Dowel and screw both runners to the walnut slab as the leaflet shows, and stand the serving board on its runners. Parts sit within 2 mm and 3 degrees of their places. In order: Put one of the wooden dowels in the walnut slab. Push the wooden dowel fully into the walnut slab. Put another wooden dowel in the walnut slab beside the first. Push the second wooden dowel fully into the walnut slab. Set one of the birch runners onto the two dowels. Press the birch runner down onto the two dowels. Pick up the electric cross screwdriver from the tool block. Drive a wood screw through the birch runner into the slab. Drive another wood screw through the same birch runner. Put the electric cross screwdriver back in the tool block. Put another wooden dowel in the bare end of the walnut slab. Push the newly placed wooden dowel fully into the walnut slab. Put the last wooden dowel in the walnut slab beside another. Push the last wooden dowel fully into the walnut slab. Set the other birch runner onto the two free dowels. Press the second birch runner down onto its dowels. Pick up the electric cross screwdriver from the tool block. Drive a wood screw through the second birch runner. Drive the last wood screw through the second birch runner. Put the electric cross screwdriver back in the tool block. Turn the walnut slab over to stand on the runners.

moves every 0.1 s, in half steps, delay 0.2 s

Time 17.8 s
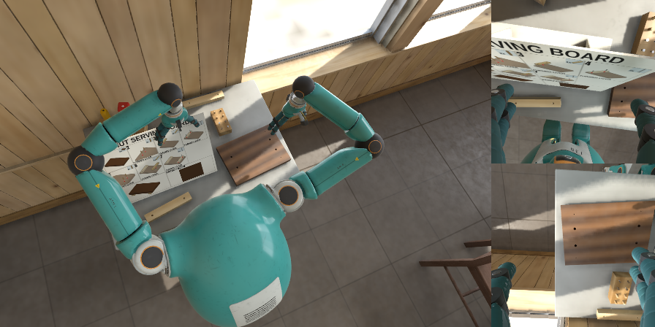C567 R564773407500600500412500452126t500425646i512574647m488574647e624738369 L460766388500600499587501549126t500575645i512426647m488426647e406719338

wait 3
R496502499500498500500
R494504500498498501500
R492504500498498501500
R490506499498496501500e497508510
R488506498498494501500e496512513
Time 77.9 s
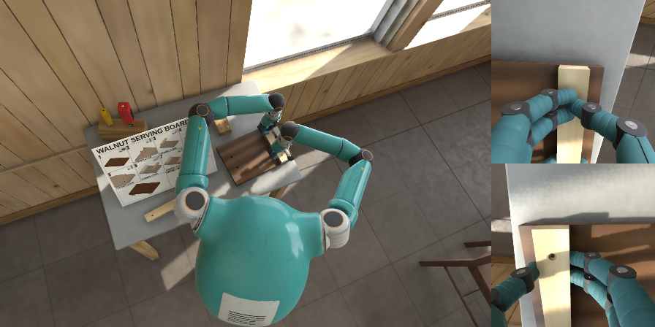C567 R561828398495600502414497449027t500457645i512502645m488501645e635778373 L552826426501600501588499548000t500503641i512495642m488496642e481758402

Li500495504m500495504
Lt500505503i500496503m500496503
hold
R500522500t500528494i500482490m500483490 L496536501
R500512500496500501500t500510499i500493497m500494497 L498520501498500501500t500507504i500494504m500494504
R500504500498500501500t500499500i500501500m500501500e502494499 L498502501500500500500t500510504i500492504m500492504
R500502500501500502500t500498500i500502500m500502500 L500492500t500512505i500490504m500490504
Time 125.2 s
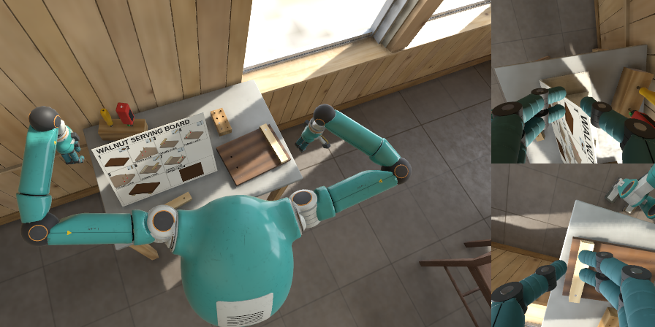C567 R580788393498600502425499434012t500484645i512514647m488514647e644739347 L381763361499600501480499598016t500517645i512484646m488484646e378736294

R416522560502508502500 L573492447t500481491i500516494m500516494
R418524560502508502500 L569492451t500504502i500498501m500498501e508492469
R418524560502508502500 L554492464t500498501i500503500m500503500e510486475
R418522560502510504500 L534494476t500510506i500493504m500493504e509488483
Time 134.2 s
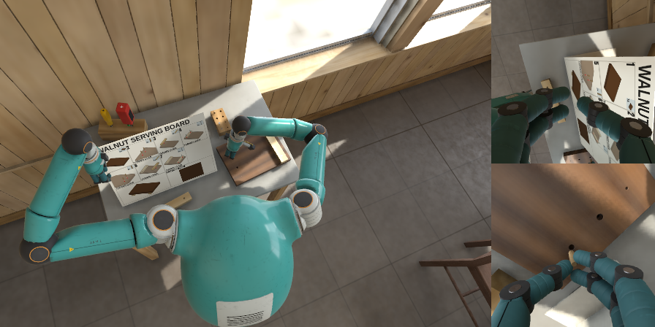C567 R511822395488599497470494405000t500491645i512509647m488504645e592778397 L405760345500600500480500598008t500513645i512488647m488488647e382734282

R500510500494500498500
R500510500
R500510500
R500510500
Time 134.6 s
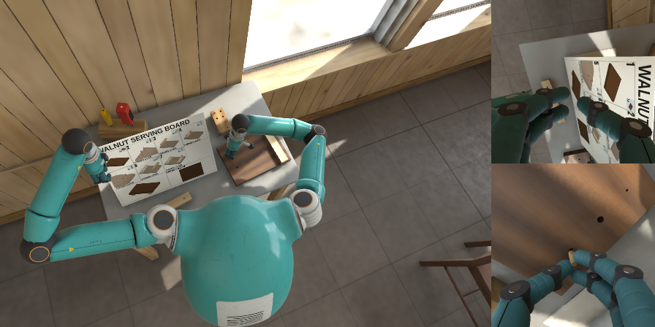C567 R511824396489599492470489405000t500491645i512509647m488504645e591779397 L405760345500600500480500598008t500513645i512488647m488488647e382734282

R500510498
hold
R500504500
Rt500503499i500495498
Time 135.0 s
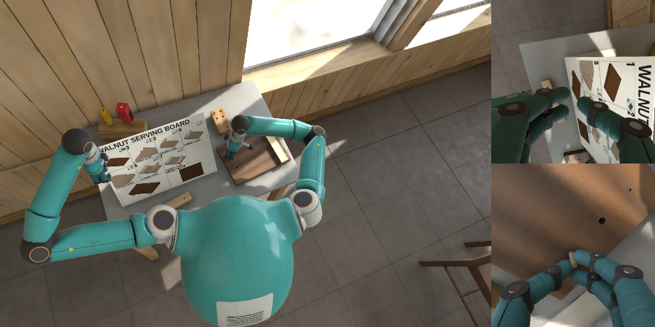C567 R511826395489599491469489405000t500491645i512508647m488504645e591780396 L405760345500600500480500598008t500513645i512488647m488488647e382734282

Ri500494498m500499500
Ri500495498
Rt500501500i500499500m500499500
Rt500499500i500501500m500501500
Rt500498500i500502500m500503500
Rt500496500i500503500m500505500
Rt500495500i500505500m500506500
Ri500505500m500507501
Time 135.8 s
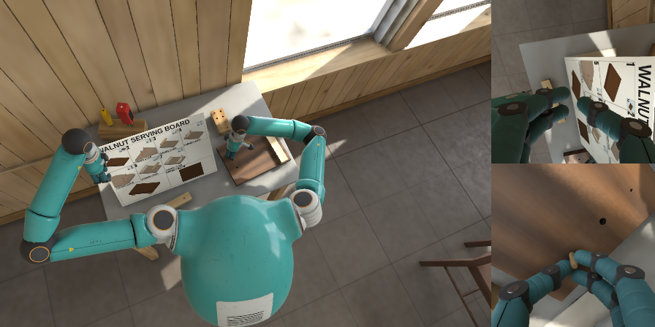C567 R511826396489599491469488405001t500490645i512510647m488505645e591780396 L405760345500600500480500598008t500513645i512488647m488488647e382734282

Ri500503500m500506501
hold
Rt500499500m500503501
R500498500
